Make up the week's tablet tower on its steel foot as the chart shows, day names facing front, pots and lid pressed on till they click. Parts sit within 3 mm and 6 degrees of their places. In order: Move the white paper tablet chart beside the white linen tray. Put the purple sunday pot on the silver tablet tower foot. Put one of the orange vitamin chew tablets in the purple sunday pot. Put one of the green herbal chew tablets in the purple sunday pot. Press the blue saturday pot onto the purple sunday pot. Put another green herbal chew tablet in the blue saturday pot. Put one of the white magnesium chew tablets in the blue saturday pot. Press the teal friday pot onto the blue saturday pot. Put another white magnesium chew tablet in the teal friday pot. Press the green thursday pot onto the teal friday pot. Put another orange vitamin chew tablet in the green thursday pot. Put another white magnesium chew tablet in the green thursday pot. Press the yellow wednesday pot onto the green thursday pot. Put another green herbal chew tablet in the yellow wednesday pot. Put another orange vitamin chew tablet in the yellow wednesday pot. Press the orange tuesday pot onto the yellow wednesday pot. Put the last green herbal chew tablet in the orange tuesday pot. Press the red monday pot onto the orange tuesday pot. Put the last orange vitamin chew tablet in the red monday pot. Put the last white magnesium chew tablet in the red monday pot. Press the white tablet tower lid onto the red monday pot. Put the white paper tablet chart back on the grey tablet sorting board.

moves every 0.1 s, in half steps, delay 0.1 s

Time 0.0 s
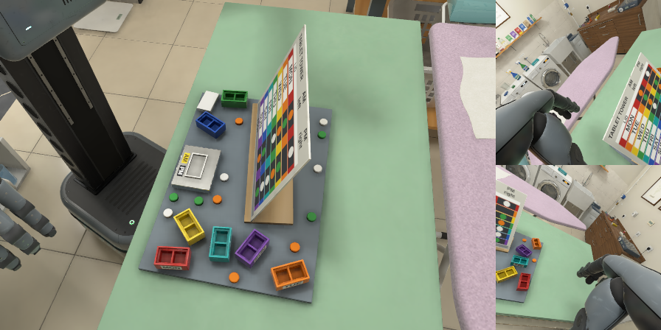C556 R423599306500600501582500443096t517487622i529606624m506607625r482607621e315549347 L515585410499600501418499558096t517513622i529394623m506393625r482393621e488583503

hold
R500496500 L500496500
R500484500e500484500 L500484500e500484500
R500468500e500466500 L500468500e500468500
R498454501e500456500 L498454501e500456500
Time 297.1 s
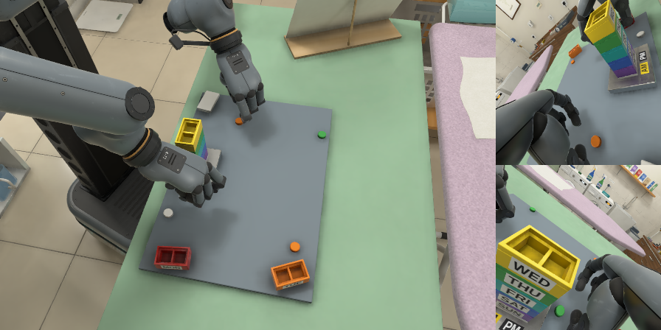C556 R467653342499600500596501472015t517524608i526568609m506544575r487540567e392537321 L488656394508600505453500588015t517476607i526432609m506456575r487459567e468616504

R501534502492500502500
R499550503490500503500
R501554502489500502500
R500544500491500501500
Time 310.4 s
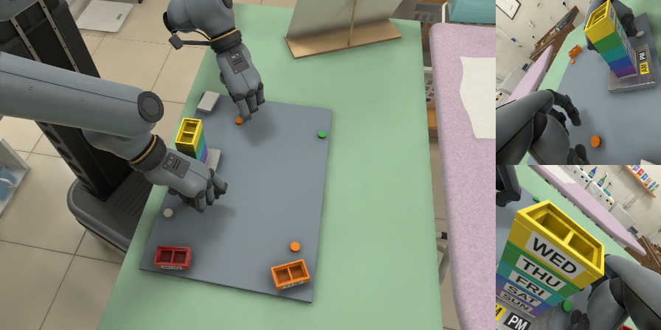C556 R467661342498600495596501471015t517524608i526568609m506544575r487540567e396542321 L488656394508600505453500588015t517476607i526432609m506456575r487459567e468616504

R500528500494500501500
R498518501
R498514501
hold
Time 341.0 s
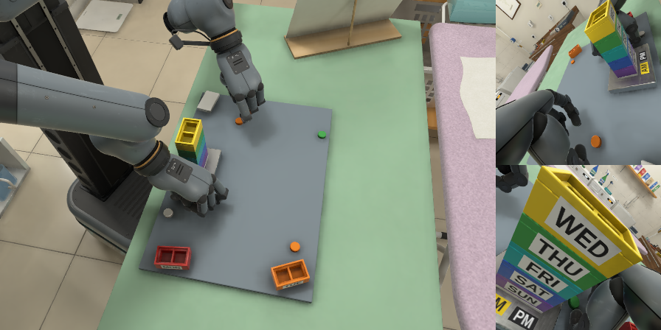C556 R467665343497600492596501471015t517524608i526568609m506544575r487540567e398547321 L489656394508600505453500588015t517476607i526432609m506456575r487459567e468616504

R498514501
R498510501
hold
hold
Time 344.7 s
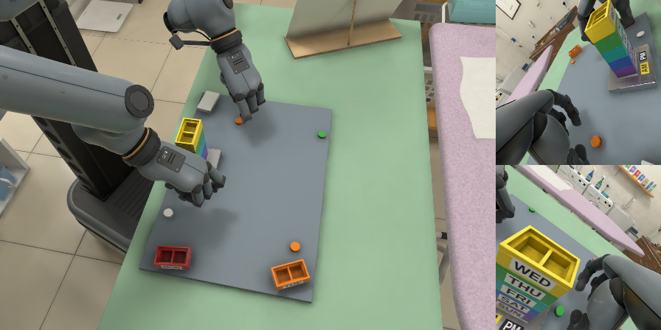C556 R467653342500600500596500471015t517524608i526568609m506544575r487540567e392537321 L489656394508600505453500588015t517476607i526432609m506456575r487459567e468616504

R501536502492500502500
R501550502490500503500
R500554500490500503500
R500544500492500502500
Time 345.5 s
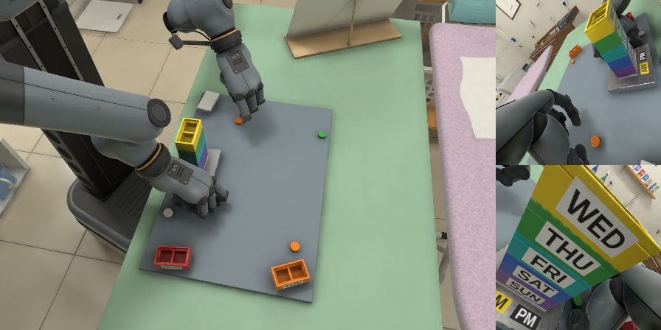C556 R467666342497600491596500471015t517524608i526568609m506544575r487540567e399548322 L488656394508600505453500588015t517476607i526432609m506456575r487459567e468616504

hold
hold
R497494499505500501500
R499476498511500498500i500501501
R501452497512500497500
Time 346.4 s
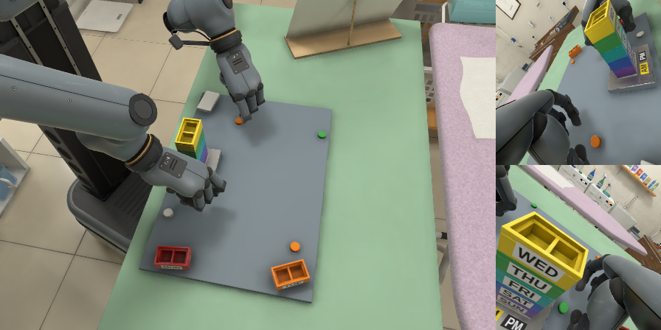C556 R467655342499600500596501472015t517524608i526568609m506544575r487540567e393539321 L488656394508600505453500588015t517476607i526432609m506456575r487459567e468616504

hold
hold
hold
R498516501496500500500
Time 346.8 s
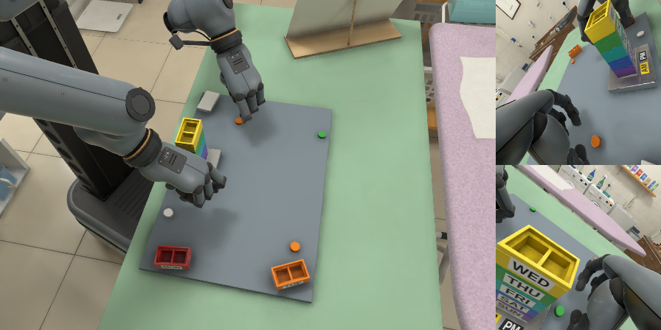C556 R467653342499600500596501472015t517524608i526568609m506544575r487540567e392537321 L489656394508600505453500588015t517476607i526432609m506456575r487459567e468616504

R499534503491500501500
R499548503489502502500e526536501
R501552502489502502500e530538503
R501544502492500502500e525534504
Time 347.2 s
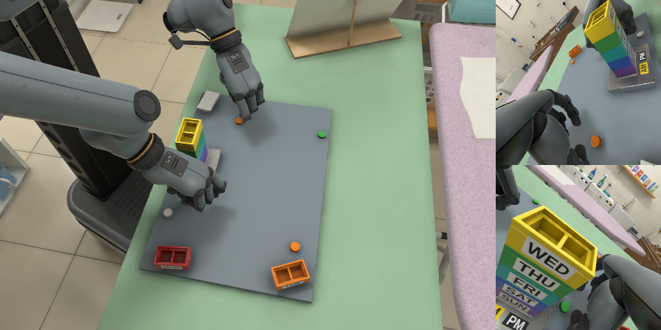C556 R467659342498600495596500471015t517524608i526568609m506544575r487540567e396542321 L488656394508600505453500588015t517476607i526432609m506456575r487459567e468616504

R499530503496500500500e515524503
R498520501497500499500
R499514498
hold
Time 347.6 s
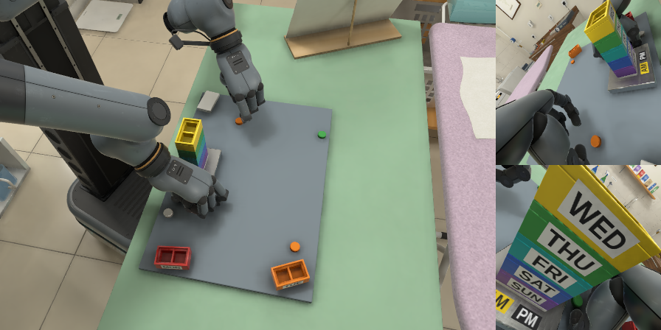C556 R467666343498600491596500471015t517524608i526568609m506544575r487540567e400548322 L488656394508600505453500588015t517476607i526432609m506456575r487459567e468616504

hold
hold
R497494499504500500500
R497476499511500498500
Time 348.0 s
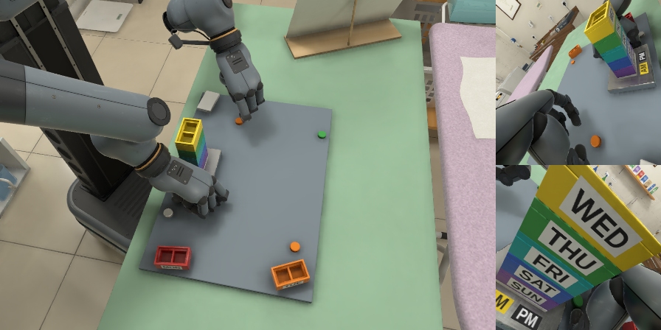C556 R467666342498600491596499471014t517525607i526568608m506544575r487540567e400548322 L488656395508600505453500588015t517476607i526432609m506456575r487459567e468616504

R499450498512500497500
R501436497511500498500
R500446500
R501464502
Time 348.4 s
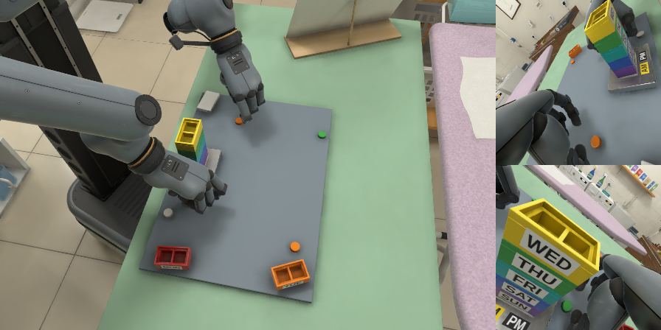C556 R467658342499600499596500471015t517524608i526568609m506544575r487540567e394541321 L488656394508600505453500588015t517476607i526432609m506456575r487459567e468616504

R500482500
hold
R500500500502500499500
hold
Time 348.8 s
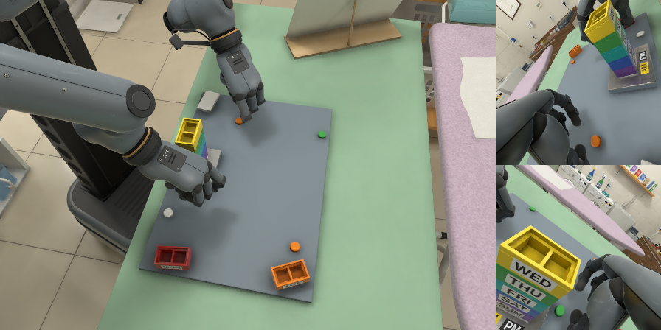C556 R467653342499600499596501471015t517524608i526568609m506544575r487540567e393537322 L489656394508600505453500588015t517476607i526432609m506456575r487459567e468616504

hold
R501516502497500502500
R501536502492500502500
R501550502490500503500
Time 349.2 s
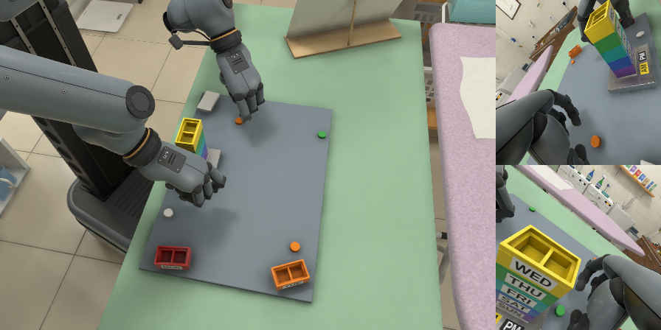C556 R467654342499600499596501471015t517524608i526568609m506544575r487540567e393538322 L488656394508600505453500588015t517476607i526432609m506456575r487459567e468616504

R500554500489500502500
R498542501491500501500
R498530501494500501500
R500518500
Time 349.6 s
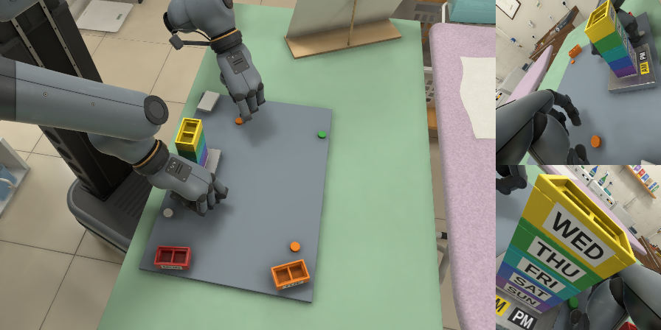C556 R467664343497600492596500471015t517524608i526568609m506544575r487540567e398546322 L489656394508600505453500588015t517476607i526432609m506456575r487459567e468616504

R500514500
R498510501
hold
hold
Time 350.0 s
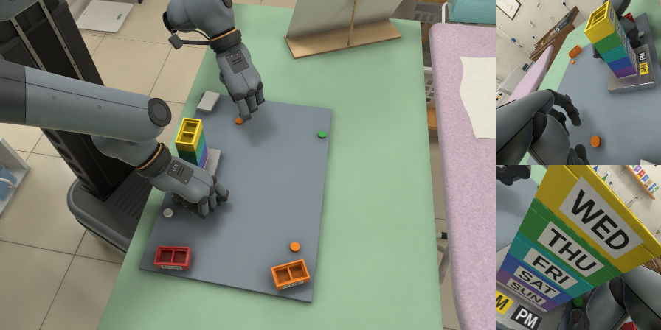C556 R467666342498600491596500471014t517525607i526568608m506544575r487540567e400548322 L488656395508600505453500588015t517476607i526432609m506456575r487459567e468616504

R497494499506500499500
R497476499511500498500
R499450498512500497500e476456498
R499436498512500497500e476446503
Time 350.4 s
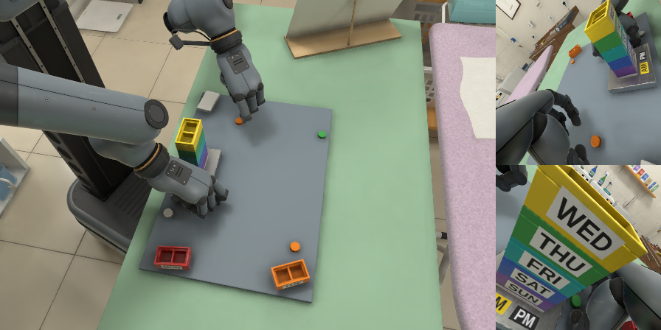C556 R467664342498600495596500471015t517524608i526568609m506544575r487540567e397547321 L489656394508600505453500588015t517476607i526432609m506456575r487459567e468616504

R500446500
R500464500
R500482500
hold
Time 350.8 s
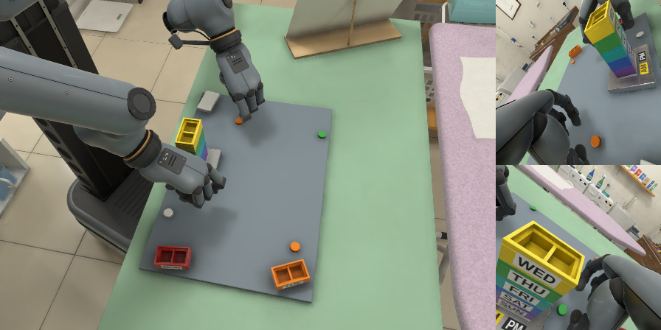C556 R467653343500600500596500471015t517524608i526568609m506544575r487540567e393537322 L488656395508600505453500588015t517476607i526432609m506456575r487459567e468616504

hold
hold
R500516500496500500500
R500534500491500501500
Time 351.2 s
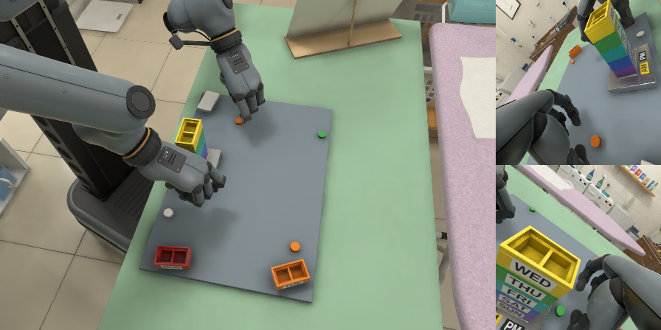C556 R467653342499600500596501471015t517524608i526568609m506544575r487540567e393537322 L488656394508600505453500588015t517476607i526432609m506456575r487459567e468616504

R501550502489500502500
R501554502490500503500
R500544500492500502500
R500530500
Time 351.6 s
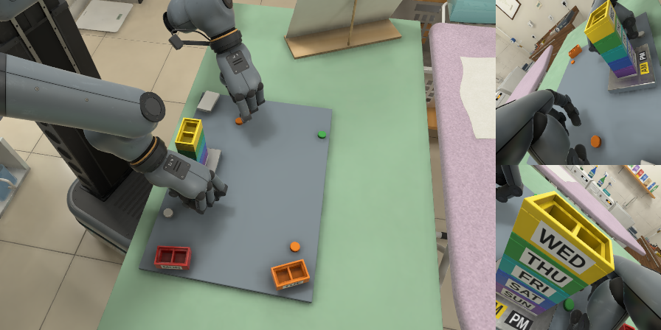C556 R467662342498600493596500471015t517524608i526568609m506544575r487540567e398544322 L488656394508600505453500588015t517476607i526432609m506456575r487459567e468616504

R500518500497500499500
R498512501
R498510501
hold
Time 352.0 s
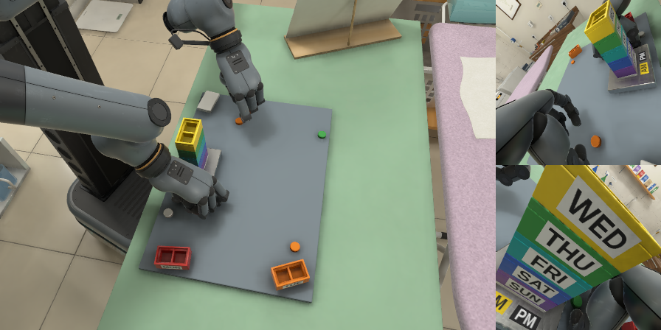C556 R467666342498600491596499471015t517525608i526568609m506544575r487540567e400548322 L488656394508600505453500588015t517476607i526432609m506456575r487459567e468616504

hold
R497494499504500500500
R497476499511500498500i500500501
R499450498512500497500
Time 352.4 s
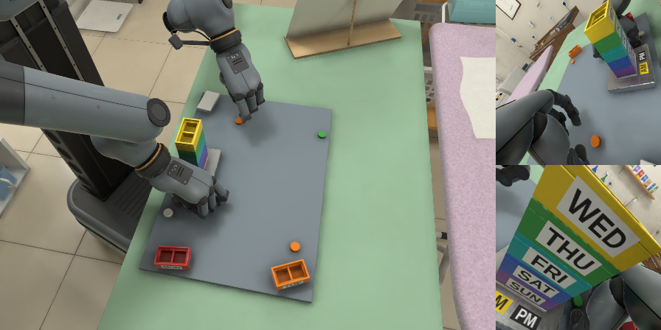C556 R467666342498600492596500471015t517525608i526568609m506544575r487540567e399548322 L488656394508600505453500588015t517476607i526432609m506456575r487459567e468616504

R499436498512498497500
R500446500
R501464502
R502482499
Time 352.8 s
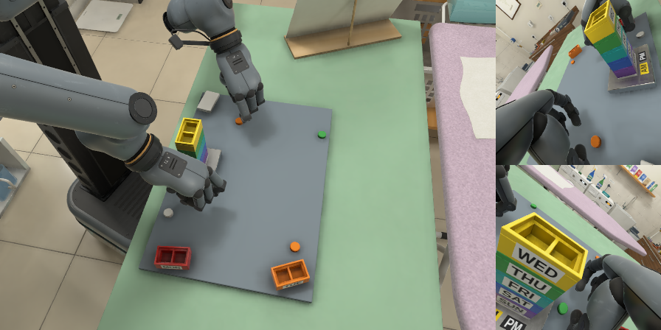C556 R467655342500600500596500472015t517524608i526568609m506544575r487540567e393539321 L488656394508600505453500588015t517476607i526432609m506456575r487459567e468616504

hold
hold
R498500501
R498502501
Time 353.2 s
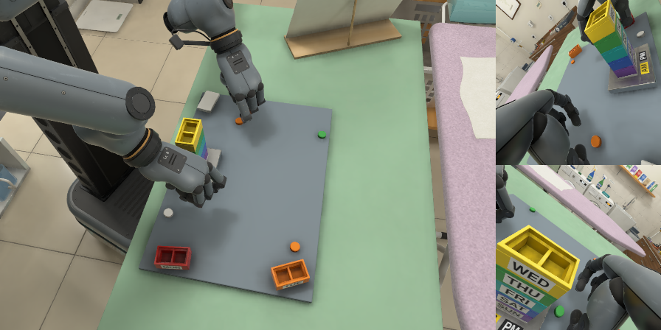C556 R467653342499600500596501472015t517524608i526568609m506544575r487540567e392537322 L489656394508600505453500588015t517476607i526432609m506456575r487459567e468616504

R499516503496500500500
R499534503492500502500
R499548503490500503500
R500554500489500502500
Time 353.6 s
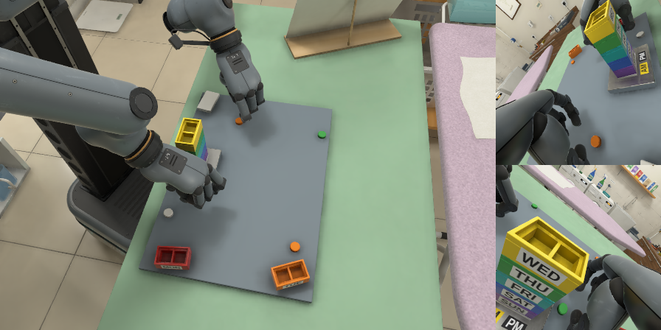C556 R467656343499600497596500472015t517524608i526568609m506544575r487540567e394540321 L488656394508600505453500588015t517476607i526432609m506456575r487459567e468616504

R500544500491502501500
R499528503
R500518500497500499500
R499514498
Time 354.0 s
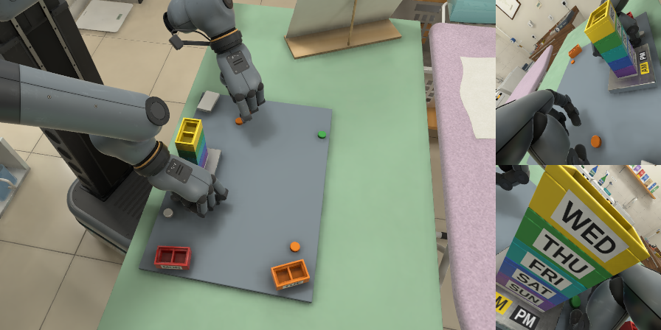C556 R467666343497600492596500471015t517524608i526568609m506544575r487540567e399548322 L488656394508600505453500588015t517476607i526432609m506456575r487459567e468616504

R497510499
hold
hold
R497494499505500501500
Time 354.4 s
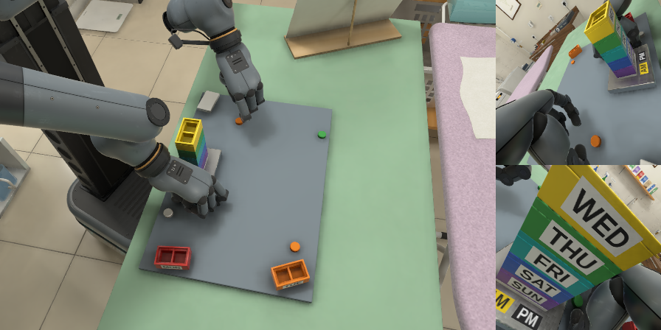C556 R467666343498600491596499471014t517525607i526568608m506544575r487540567e399549322 L488656395508600505453500588015t517476607i526432609m506456575r487459567e468616504

R499476498512500500500i500501501
R501450497512500497500
R497438499511500498500
R498446501506500499500
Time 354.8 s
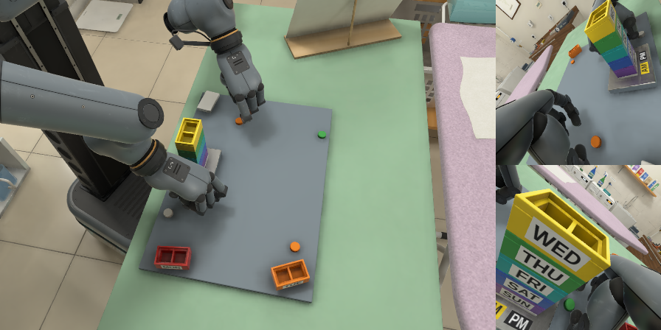C556 R467660342499600498596501471015t517524608i526568609m506544575r487540567e395544321 L489656394508600505453500588015t517476607i526432609m506456575r487459567e468616504

R500462500
R502482499
hold
R500500500
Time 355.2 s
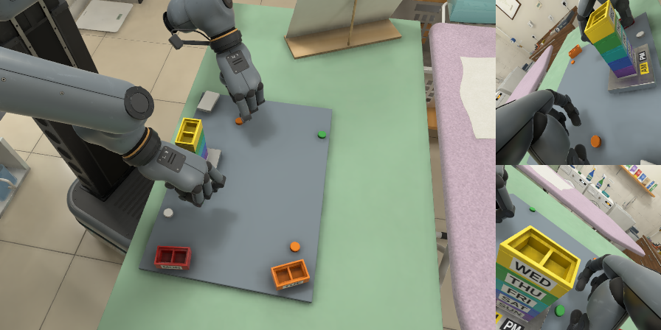C556 R467653342499600500596501471015t517524608i526569609m506544575r487540567e392538321 L488656394508600505453500588015t517476607i526432609m506456575r487459567e468616504

hold
R500502500
R501518502496500500500
R501534502492500502500
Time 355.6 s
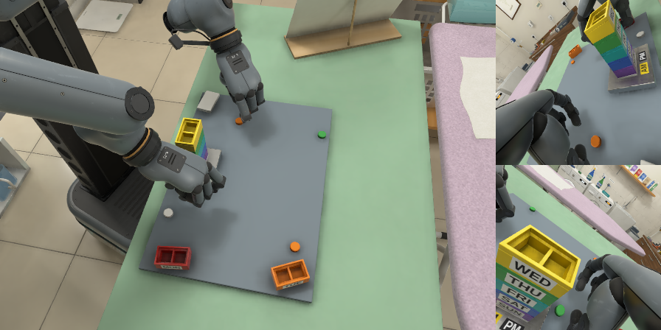C556 R467653342499600499596501471015t517524608i526569609m506544575r487540567e392538321 L488656394508600505453500588015t517476607i526432609m506456575r487459567e468616504

R501548502489500502500
R501552502491500501500
R499542503494500501500
R500528500496500500500
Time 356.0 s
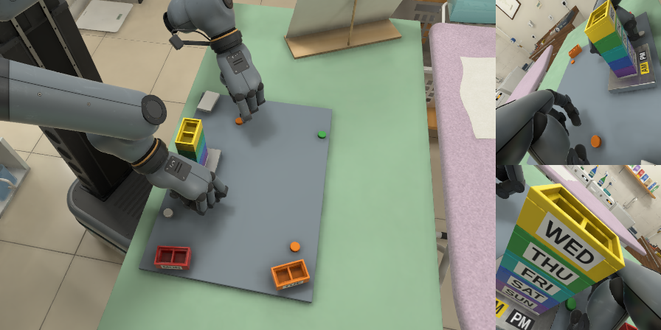C556 R467663343498600493596500471015t517524608i526569609m506544575r487540567e397545321 L489656394508600505453500588015t517476607i526432609m506456575r487459567e468616504

R500518500e515510505
R498514501e512510505
R498510501498500501500e505508501
hold
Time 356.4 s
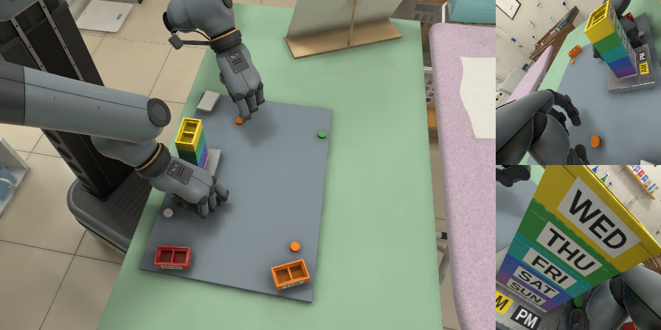C556 R467666343498600491596499471014t517525607i526568609m506544575r487540567e400548322 L488656394508600505453500588015t517476607i526432609m506456575r487459567e468616504

hold
R499492498506500499500i500500501
R499474498512500497500
R498452497512500497500
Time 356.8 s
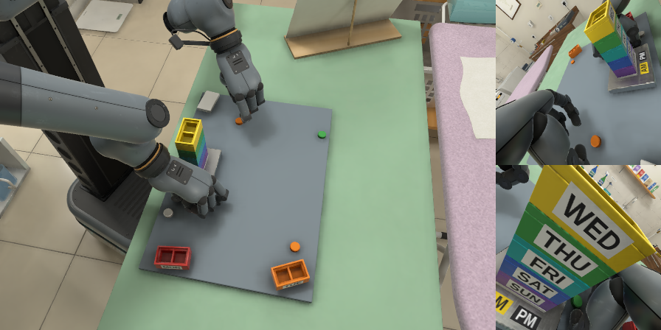C556 R467665342498600494596500471015t517524608i526568609m506544575r487540567e399548322 L488656394508600505453500588015t517476607i526432609m506456575r487459567e468616504

R497438499511500498500
R500444500506500499500
R500464500
R500482500
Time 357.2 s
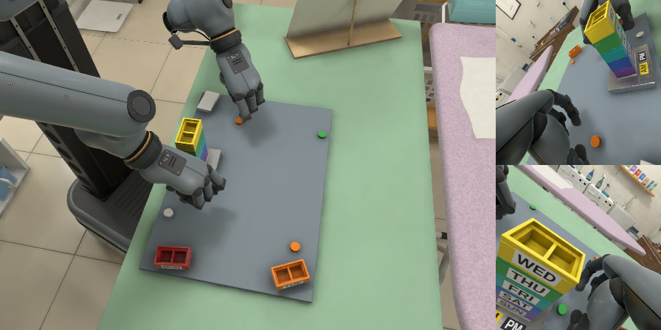C556 R467654342500600500596500471015t517524608i526568609m506544575r487540567e393539321 L488656394508600505453500588015t517476607i526432609m506456575r487459567e468616504

hold
R500500500
hold
R500502500
R501518502496500500500
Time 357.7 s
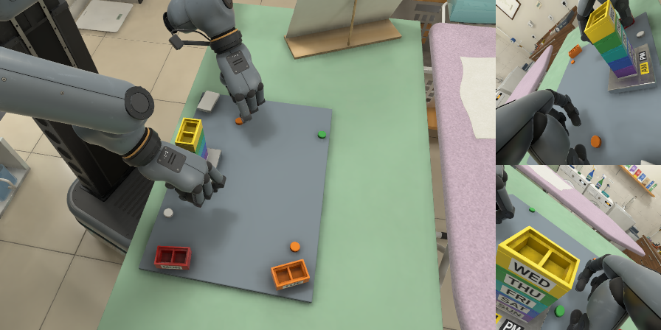C556 R467653342500600500596500471015t517524608i526568609m506544575r487540567e392537321 L488656394508600505453500588015t517476607i526432609m506456575r487459567e468616504

R501534502492500502500
R501548502490500503500
R501554502489500502500
R498546501491500501500
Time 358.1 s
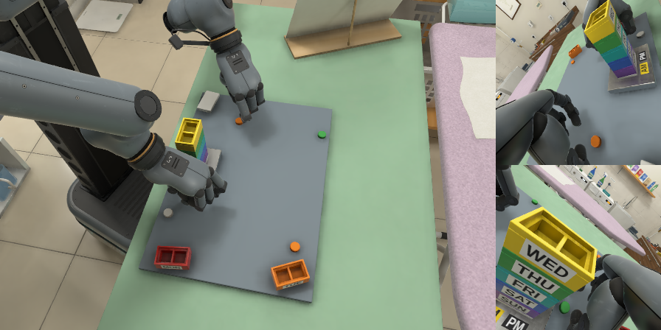C556 R467659342498600496596501471015t517524608i526568609m506544575r487540567e396542321 L488656394508600505453500588015t517476607i526432609m506456575r487459567e468616504

R500528500
R500518500497500499500
R498514501
R498510501
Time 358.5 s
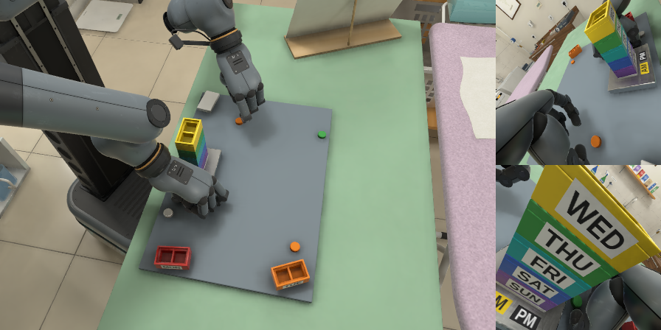C556 R467666342498600491596499471015t517524608i526568609m506544575r487540567e399549321 L488656394508600505453500588015t517476607i526432609m506456575r487459567e468616504

hold
hold
R497494499505500501500
R497476499512500500500i500501501e485474497
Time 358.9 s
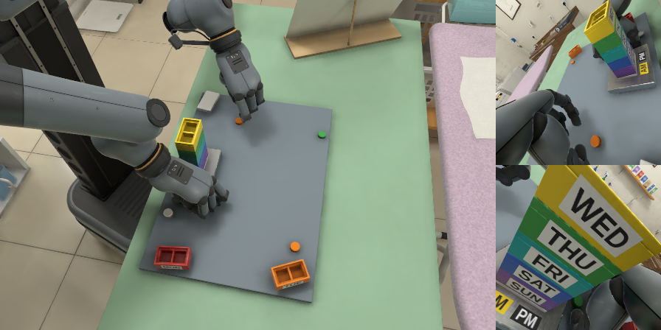C556 R467666343498600491596499471014t517525607i526568609m506544575r487540567e399549321 L488656394508600505453500588015t517476607i526432609m506456575r487459567e468616504

R501452497512500497500e478456499
R500438500511500498500
R500444500506500499500
R500462500
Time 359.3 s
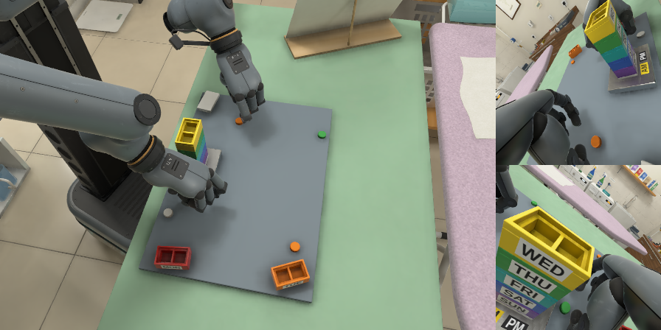C556 R467656342499600500596501471015t517524608i526568609m506544575r487540567e395541321 L488656394508600505453500588015t517476607i526432609m506456575r487459567e468616504

R500482500
hold
hold
hold
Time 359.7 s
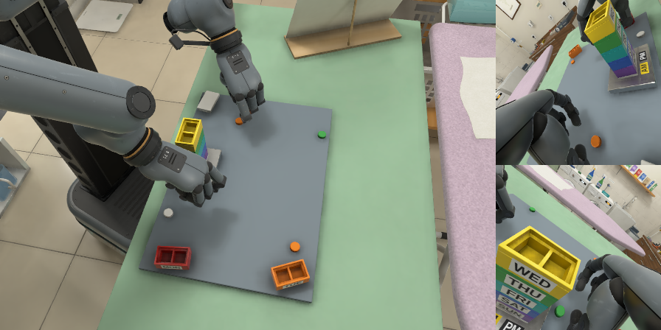C556 R467653342499600500596501471015t517524608i526568609m506544575r487540567e393537322 L488656394508600505453500588015t517476607i526432609m506456575r487459567e468616504

R500516500496500500500
R500536500492500502500
R499550503490500503500
R501554502489500502500
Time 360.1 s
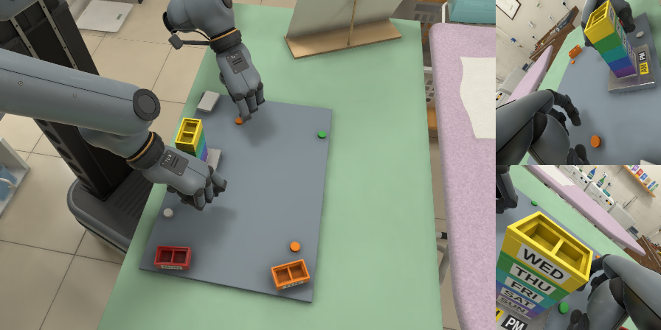C556 R467658342498600496596501471015t517524608i526568609m506544575r487540567e395540322 L488656394508600505453500588015t517476607i526432609m506456575r487459567e468616504

R500544500491500501500
R498528501
R498518501
R498514501498500501500
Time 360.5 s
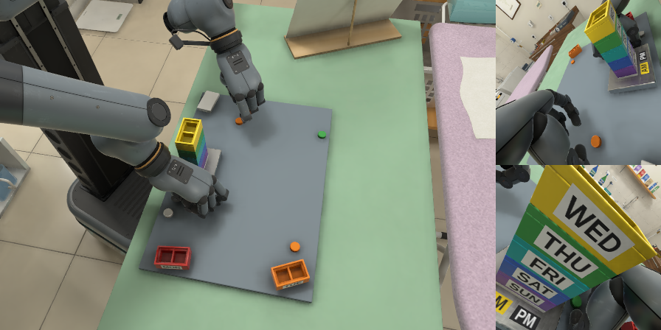C556 R467666343497600492596500471015t517524608i526568609m506544575r487540567e399548322 L488656394508600505453500588015t517476607i526432609m506456575r487459567e468616504

R497510499
hold
hold
R499494498506500499500i500500501
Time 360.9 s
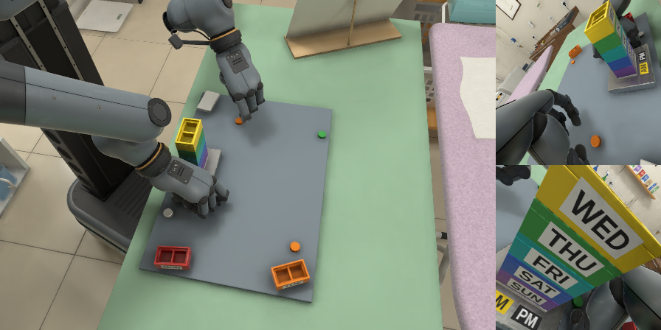C556 R467666343497600491596500471014t517525607i526568608m506544575r487540567e400548322 L488656395508600505453500588015t517476607i526432609m506456575r487459567e468616504

R498476497512500497500
R498452497512500497500
R498438501510500497500e472448500
R501446502e481454504
